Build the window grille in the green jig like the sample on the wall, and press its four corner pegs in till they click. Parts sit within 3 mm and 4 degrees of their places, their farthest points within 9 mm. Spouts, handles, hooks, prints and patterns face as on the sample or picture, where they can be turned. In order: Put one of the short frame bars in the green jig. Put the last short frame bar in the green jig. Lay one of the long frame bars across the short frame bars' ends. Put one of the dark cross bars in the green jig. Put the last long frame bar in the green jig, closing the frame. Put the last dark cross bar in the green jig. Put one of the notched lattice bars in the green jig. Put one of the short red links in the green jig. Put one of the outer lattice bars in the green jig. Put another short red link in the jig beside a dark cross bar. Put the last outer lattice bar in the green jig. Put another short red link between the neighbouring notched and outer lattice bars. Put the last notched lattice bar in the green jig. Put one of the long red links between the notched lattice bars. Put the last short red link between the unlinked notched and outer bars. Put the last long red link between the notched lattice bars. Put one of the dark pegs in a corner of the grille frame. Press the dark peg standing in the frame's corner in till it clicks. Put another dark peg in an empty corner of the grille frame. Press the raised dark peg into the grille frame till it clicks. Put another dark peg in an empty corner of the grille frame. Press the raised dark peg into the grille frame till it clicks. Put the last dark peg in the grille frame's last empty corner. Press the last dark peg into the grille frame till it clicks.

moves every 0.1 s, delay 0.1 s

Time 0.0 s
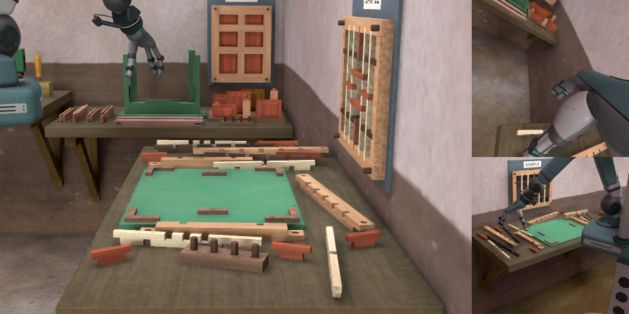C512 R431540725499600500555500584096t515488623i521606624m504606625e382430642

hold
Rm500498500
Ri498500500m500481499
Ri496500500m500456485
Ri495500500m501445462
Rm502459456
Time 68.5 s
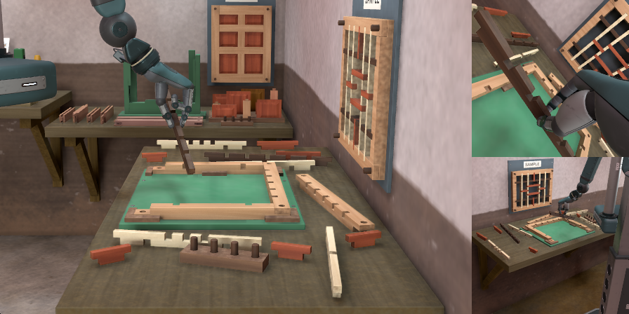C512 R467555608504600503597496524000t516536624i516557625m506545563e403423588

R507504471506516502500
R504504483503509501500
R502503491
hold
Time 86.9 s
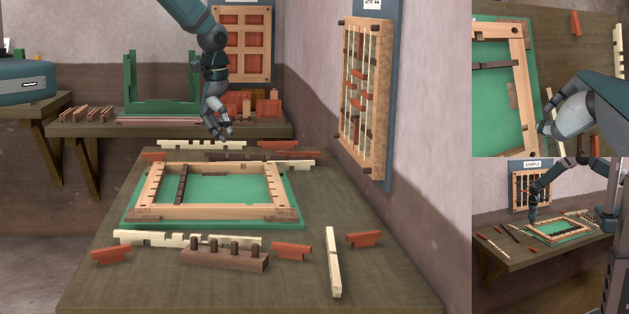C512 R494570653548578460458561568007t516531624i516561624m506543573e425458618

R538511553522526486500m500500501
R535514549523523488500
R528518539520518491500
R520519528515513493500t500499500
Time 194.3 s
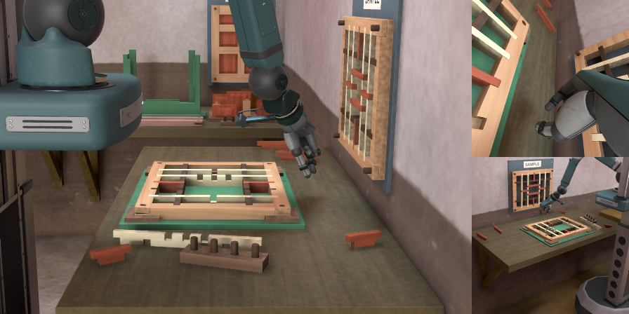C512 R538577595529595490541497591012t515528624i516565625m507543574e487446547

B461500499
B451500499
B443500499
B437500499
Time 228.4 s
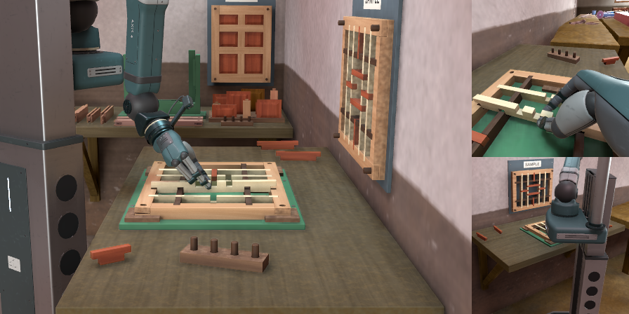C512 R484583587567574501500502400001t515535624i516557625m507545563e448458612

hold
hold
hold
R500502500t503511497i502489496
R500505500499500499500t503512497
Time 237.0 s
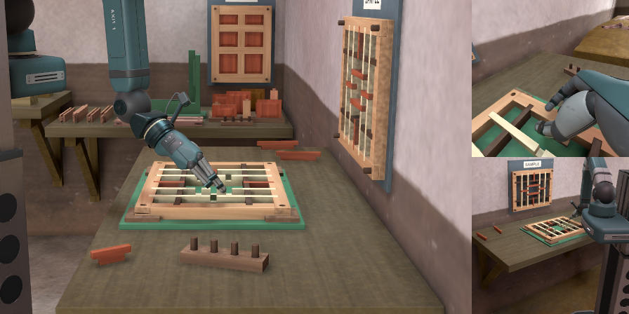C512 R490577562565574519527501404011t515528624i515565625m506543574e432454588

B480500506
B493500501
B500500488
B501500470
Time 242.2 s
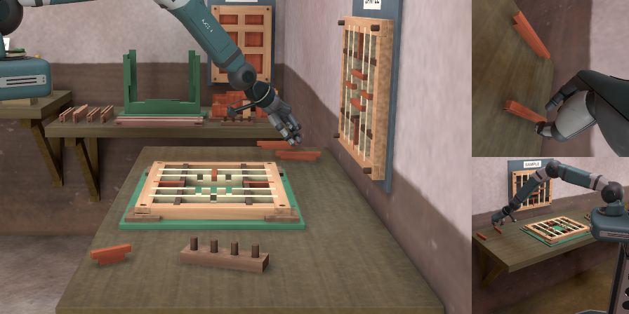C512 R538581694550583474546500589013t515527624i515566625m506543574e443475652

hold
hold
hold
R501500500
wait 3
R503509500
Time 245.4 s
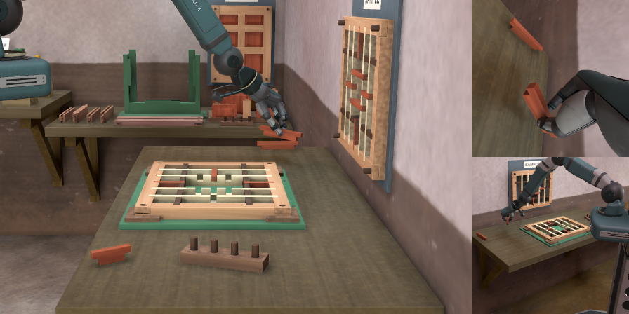C512 R526572678540587473558498581000t515535624i516557625m506544564e439459646

R466490439507518507500
R466492438507519507500
R466493437507519507500
R466495436507520507500
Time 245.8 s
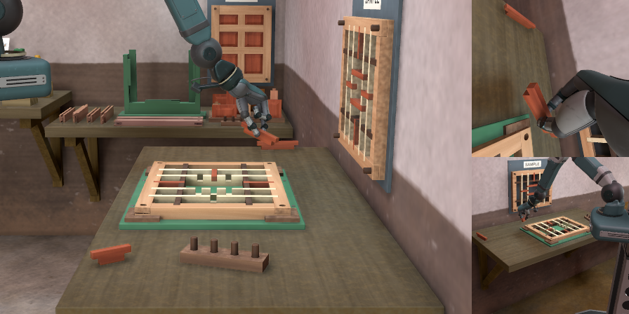C512 R511568653525593474577497563001t515535624i516557625m506545563e434445635

R466496436507521506500
R466498436507523506500
R466500436507523506500
R466501435507524505500
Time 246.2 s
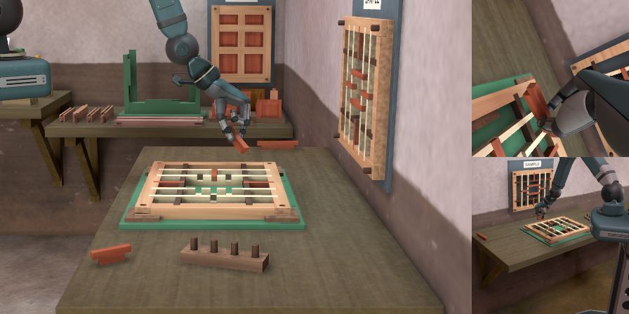C512 R497567628510597479593498537001t515535624i516557625m506545563e429436623

R466503437507525504500
R470505443507523503500
R475507453505519503500
R484508467503513502500
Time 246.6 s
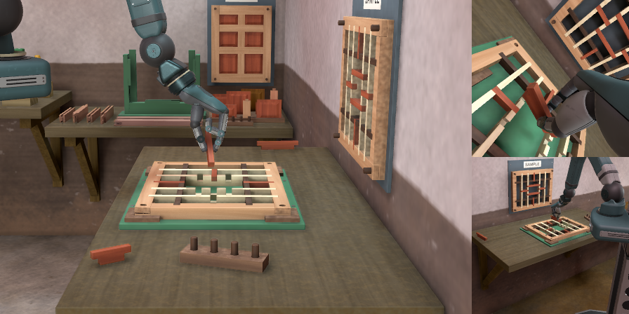C512 R484568606499599488600501505001t515535624i516557625m506545563e425432611

R490507479502508501500
R496504489
hold
hold
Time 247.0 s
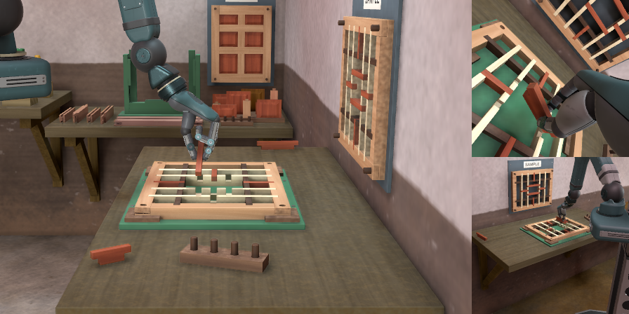C512 R480570599497600491600502495001t515535624i516557625m506545563e426433606

hold
hold
hold
R498506501499498498500
R497512502498497497500
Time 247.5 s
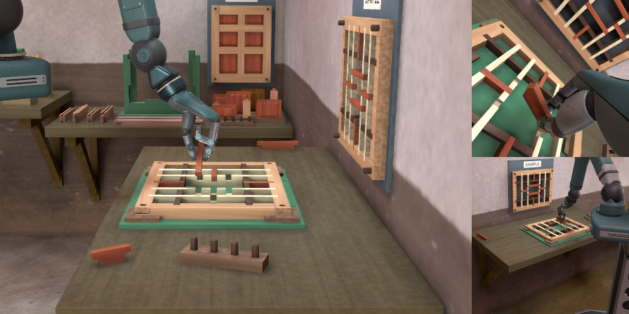C512 R480570598497600490600502495001t515535624i516557625m506545563e426433606

R498516502498498497500
R500515501
R500513500
R500511500
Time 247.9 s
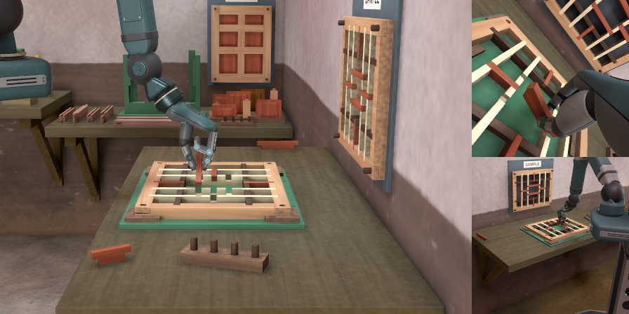C512 R479577599501599488600499498001t515535624i516557625m506545563e430438605

R500512502
R500513505501500500500
R500512506
R500510505501500500500
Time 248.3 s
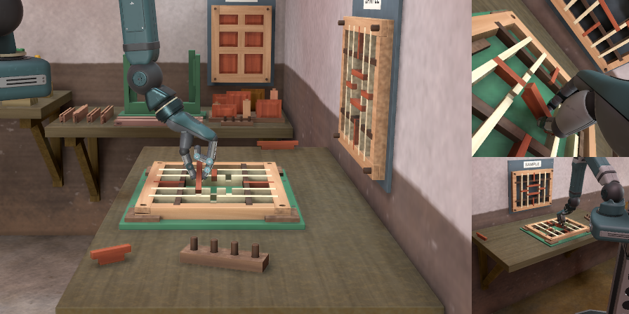C512 R479582600501599489600499498001t515535624i516557625m506545563e434442605

R500507503
R500505502
R500505500
R500505499
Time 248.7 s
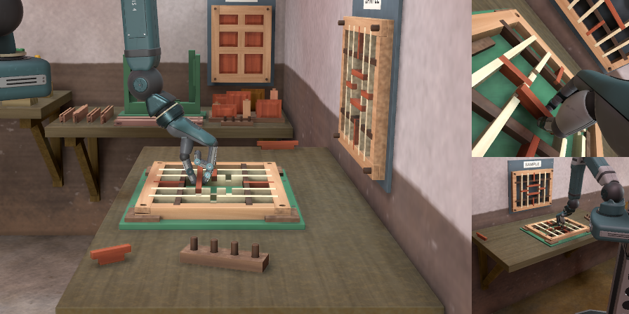C512 R479585601501599490600499498001t515535624i516557625m506545563e436445605

R500503499
hold
hold
R500500497t502511496
R500499495499500500500
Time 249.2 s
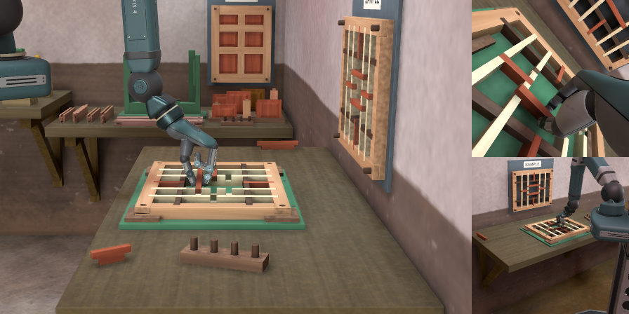C512 R479585601501599490600499498001t516535624i516557625m506545563e437446605

R500499494
R500500495499500500500
R500502498
R500504499
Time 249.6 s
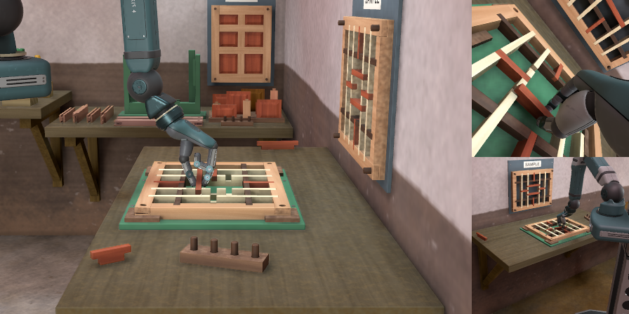C512 R479585599501599488600499498001t517535624i516557625m506545563e437446604

R498503499
R497502499
R500501500
R503502500
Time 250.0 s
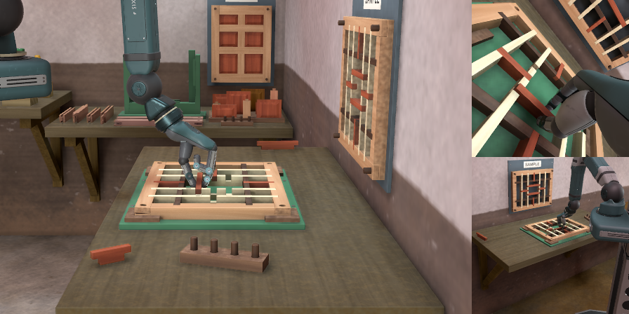C512 R479586599501599488600499498000t517536623i516558625m506545563e437447604

R502502500
R500502500
R499504501500500500500
R499505503501500500500
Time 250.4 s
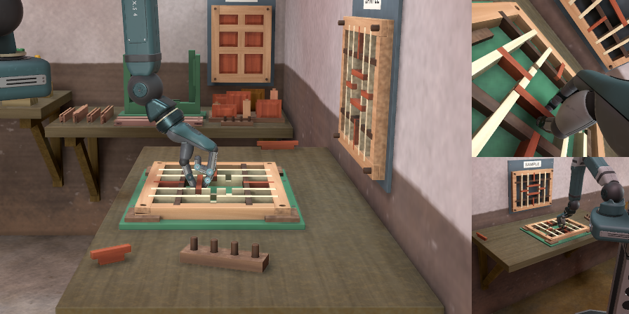C512 R480587599501599488600499498001t517535624i516557625m506545563e438447604

hold
R499503502
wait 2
Rt501508498i501492497
R499501501t500503499i500497499
R499500501t500499500i500501500
R500499501t500497500i500503500
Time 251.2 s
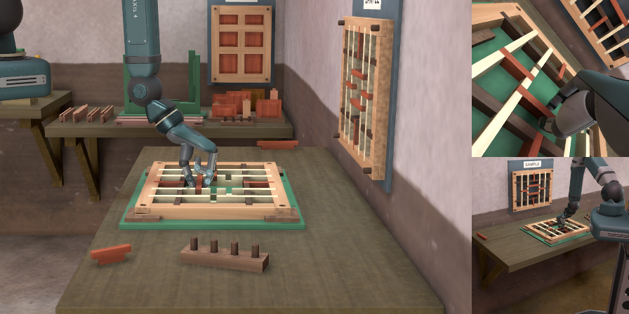C512 R479588600501599489600499497002t515535623i516558625m506545563e438448604

R500497500t501495500i500504500
R500495500
R499491500t500498500i499504500m500500502
R499488499t500499500m500497504
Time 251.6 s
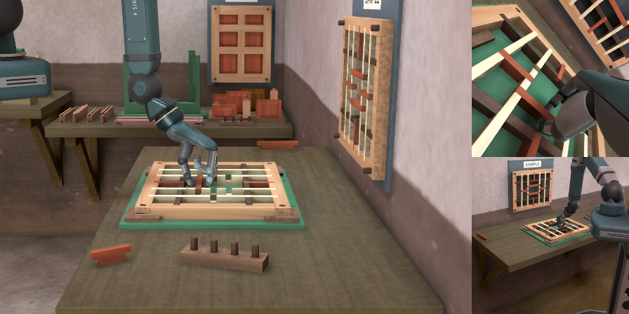C512 R479586600501599489600499497008t516530624i516562625m506545563e437447605

R498482493500502500500t499499501i499503500m500499507
R495479483501505500500m500500504
R490480468501510500500m500500503
R485484454502515500500m500500502
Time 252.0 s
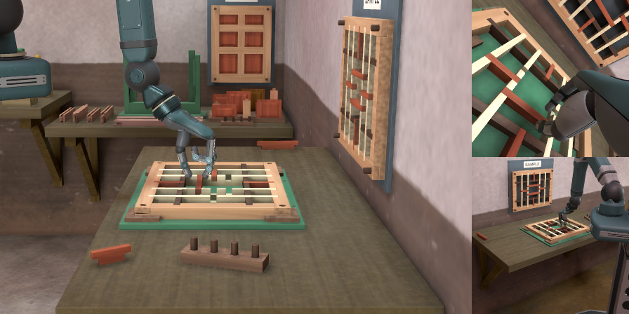C512 R478579595500599490600499492011t515529624i515565625m506543569e433441603

R482488442502519500500m500500502
R480492434502521499500m500500502
R478495431502521499500m500500502
R477497430502521499500m500500502
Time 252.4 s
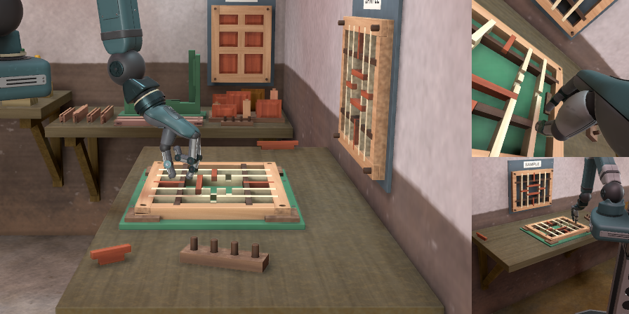C512 R471574572499600493594499466010t515529625i515566625m507543571e425436592

R477498429502521499500m500500502
R476500429502520499500
R476502430502520499500m500501502
R476504430502519499500
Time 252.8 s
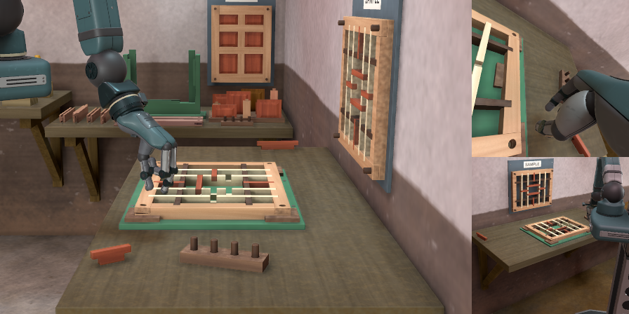C512 R462574544499600497580499440010t515529625i515566625m507543573e418437578

R476506430501518499500
R476508432501517499500t500499500
R479510442501514499500
R483512454500511499500
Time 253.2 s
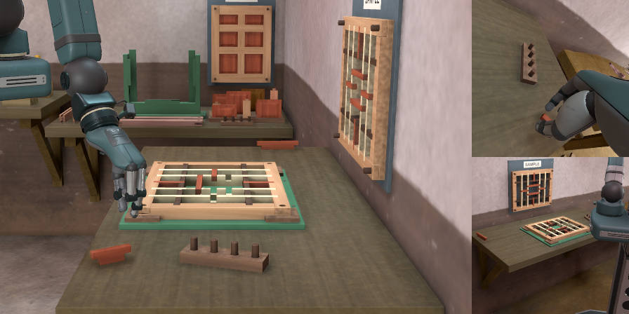C512 R454576517500600501562501422011t515528625i515566625m507544574e411442566

R488512470500507499500
R493510484
R496505493
hold
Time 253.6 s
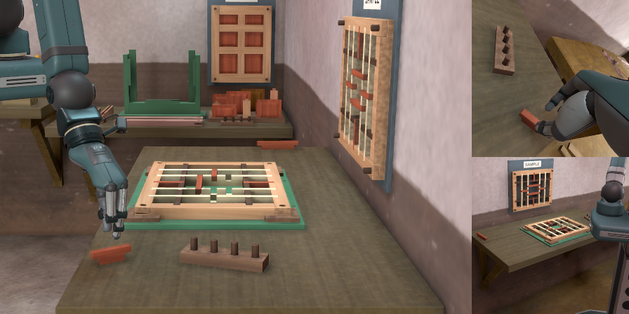C512 R450581506501600502555501417012t515528625i515566625m507544574e409448558

hold
R500500500
R500502500
R500509500
R500517500
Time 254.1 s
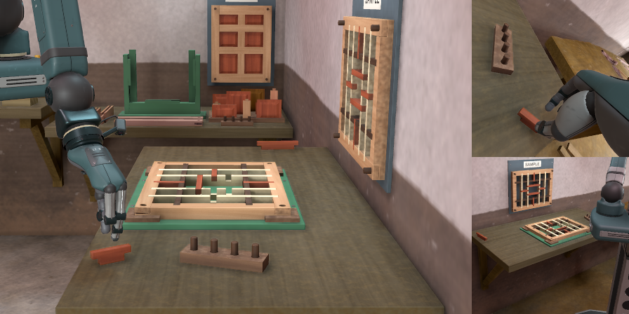C512 R450581506501600501556500417012t515528625i515566625m507544574e409449558

R500519500
R500516501t500506500i500496500
R500510501
R500506500t500506500i500495500
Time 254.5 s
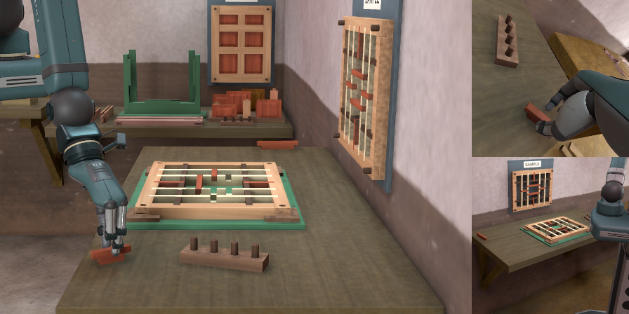C512 R450588506501600501556500417010t515529625i515565625m507544574e411454555

Rt500505500i500495500
Rt500505500i500495500
Rt500505500i500495500
Rt501504499i501497499
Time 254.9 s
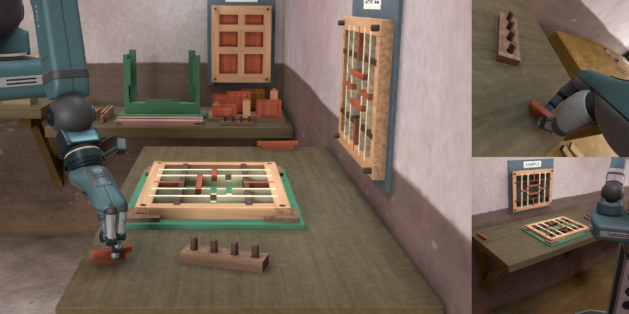C512 R450589506501600501556500417002t515535625i516560626m507544574e411455554

R500496500t501508497i501492497m500500497
R500493500t501513495i502488495
R500490500t501513495i502488495m500500497
R500488501t501514495i502487495m500500497
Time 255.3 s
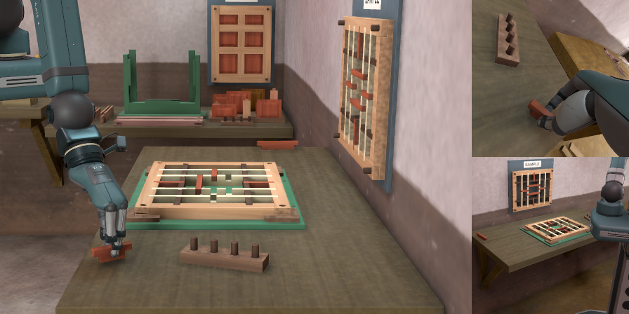C512 R450588506501600501556500417000t515536625i516558625m507544572e411454555

R500481502500499500500i502487496m500500497
R502476504499498500500m500500497
R507473513499495501500
R513475524498491502500m500500497
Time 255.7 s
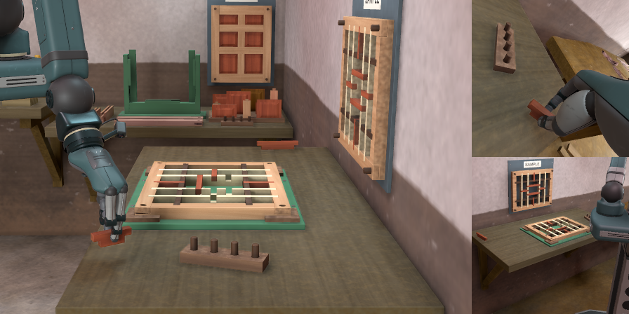C512 R450581507501600500557500418000t515537624i516558625m507544569e409448558

R521481538497486503500
R527487549496482503500
R530491557496480503500m500500497
R532493560495478503500
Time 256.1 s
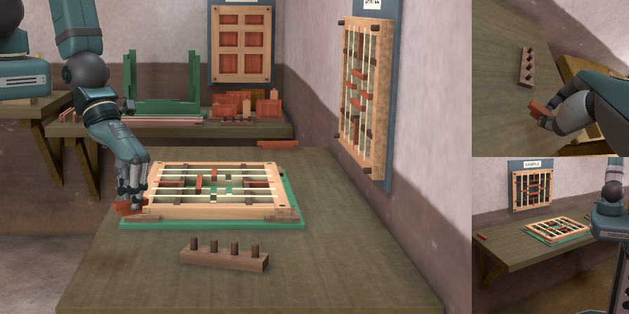C512 R458572521498600496571499429000t515537624i516558626m507544566e411440568

R533496561495477503500
R533498561495477503500m500501498
R533500562495477503500
R533502562495476502500
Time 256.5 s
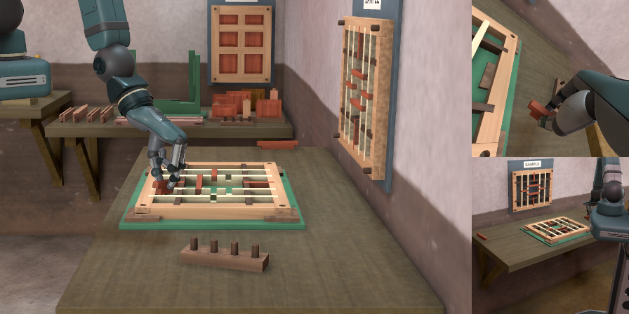C512 R470570545496599487590498456000t515537624i516558626m507544563e418436580

R532504562494476501500
R531506560494477501500
R527508552496481501500
R522510542497485500500
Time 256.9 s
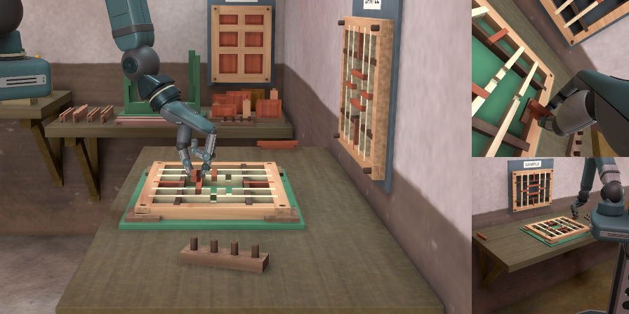C512 R482572568499597477599498488000t515537624i516558626m507545562e426437592

R514510528498490500500
R507509516499494500500
R503505507
hold
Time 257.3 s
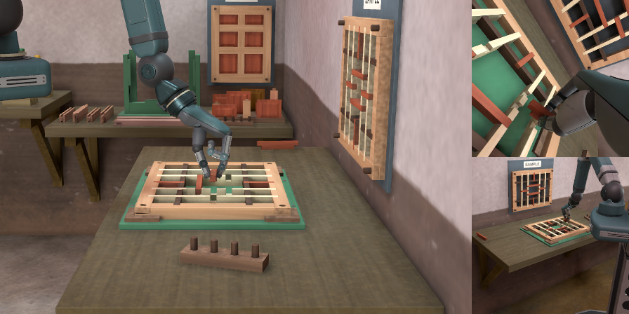C512 R488575580502596474600499504000t515537624i516558626m507545562e431441597

R501500501
hold
R500501500500500499500
R498504500499500496500
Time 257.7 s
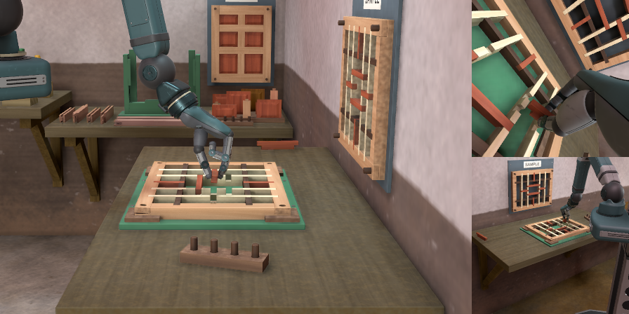C512 R488576581503596474600498504000t515537624i516558626m507545562e431441598

R496508501497499493500
R497510501497499494500
R499511500t502513496
R500510499
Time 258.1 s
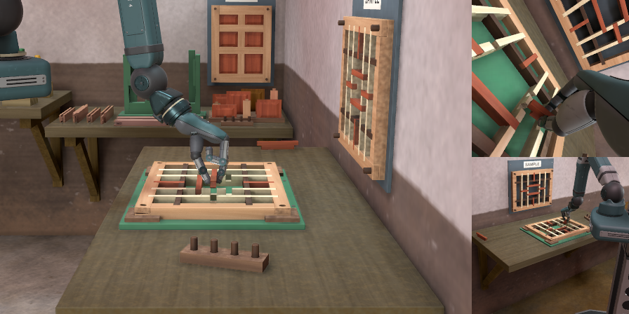C512 R488579581510595471599491506000t515537624i516558626m507545562e434444597

R500508499
R500508498
R500508497
R500507497
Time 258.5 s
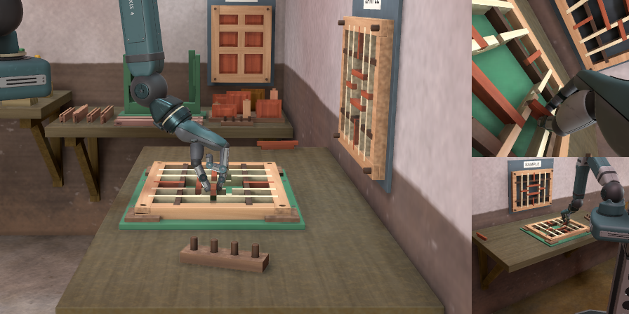C512 R488583580510595471599491505000t515536624i516558625m507545562e436447596

R500505498
R500505500
R500505501
R500505501
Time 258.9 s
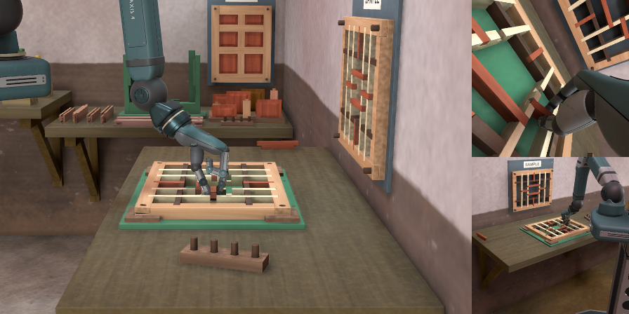C512 R488584580510595470599491505000t515536624i516558625m507545562e437449595

hold
hold
hold
R500501503
R499500506501500500500
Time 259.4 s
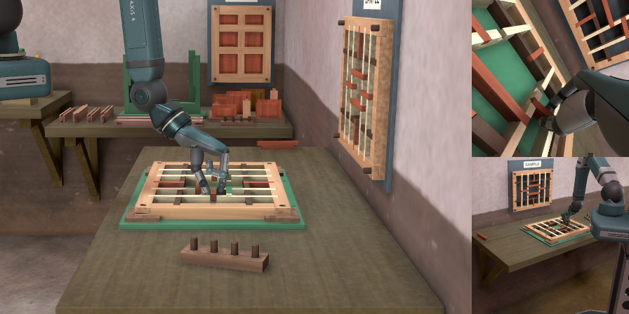C512 R488585580510595470599491505000t514537624i516558626m507545562e437450595

R499500508
R500501507501500500500t504513496
R500502504
R500504502
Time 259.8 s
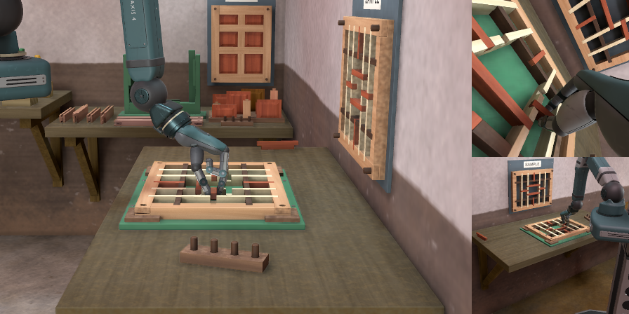C512 R488585582511595472599490505000t514537624i516558626m507545562e438450596

R501504501
R502503501
R499503501
R496503501
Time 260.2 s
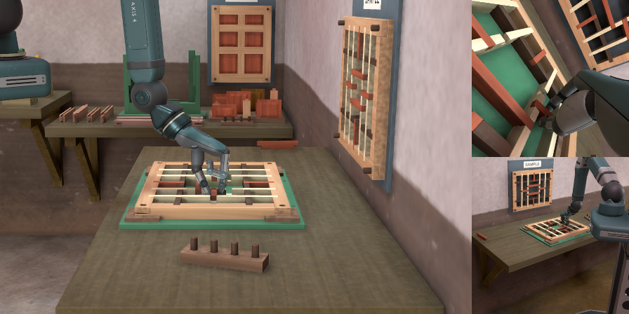C512 R488586582511595472599490505000t514536624i516558625m507545562e438451596

R498504501
R500504501
R501505499
R500506497499500501500
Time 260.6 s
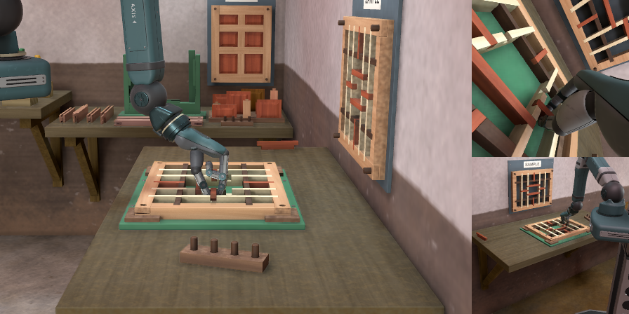C512 R488587582511595472599490505000t514537624i516558626m507545562e438451596

R500505498
R500504499500500500500
hold
R500503499
